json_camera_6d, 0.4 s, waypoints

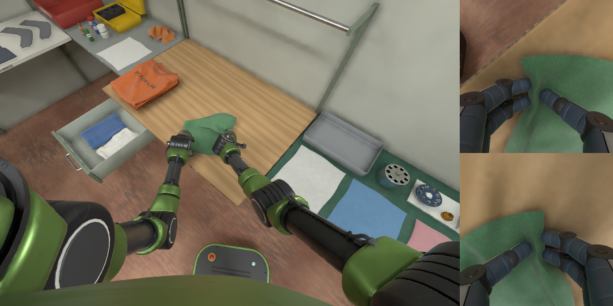R -3 -13 1049, 2 36 93, -25 90 -34, 10, tips 0 -13 143, 12 14 144, -12 14 144. L -207 -18 1051, 0 35 94, -11 -93 35, 9, tips 0 12 143, 12 -14 144, -12 -13 144. Base. Head 8 60. Camera 1719, 0 -50 -87
{"right": {"position": [-0.003, -0.013, 1.049], "rotation": [0.968, 0.226, -0.110, -0.250, 0.905, -0.345], "gripper": 0.010, "thumb": [0.000, -0.013, 0.143], "index": [0.012, 0.014, 0.144], "middle": [-0.012, 0.014, 0.144]}, "left": {"position": [-0.207, -0.018, 1.051], "rotation": [-0.994, 0.106, -0.037, -0.113, -0.929, 0.352], "gripper": 0.009, "thumb": [0.000, 0.012, 0.143], "index": [0.012, -0.014, 0.144], "middle": [-0.012, -0.013, 0.144]}, "base": [0.000, 0.000, 0.000], "head": [0.139, 1.049]}

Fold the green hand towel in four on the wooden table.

{"right": {"position": [-0.002, -0.016, 1.054], "rotation": [0.968, 0.224, -0.111, -0.247, 0.924, -0.291], "gripper": 0.000, "thumb": [0.000, -0.003, 0.140], "index": [0.012, 0.006, 0.143], "middle": [-0.012, 0.006, 0.143]}, "left": {"position": [-0.207, -0.020, 1.057], "rotation": [-0.994, 0.104, -0.041, -0.111, -0.947, 0.302], "gripper": 0.000, "thumb": [0.000, 0.001, 0.139], "index": [0.012, -0.005, 0.142], "middle": [-0.012, -0.004, 0.141]}, "base": [0.000, 0.000, 0.000], "head": [0.137, 1.049]}
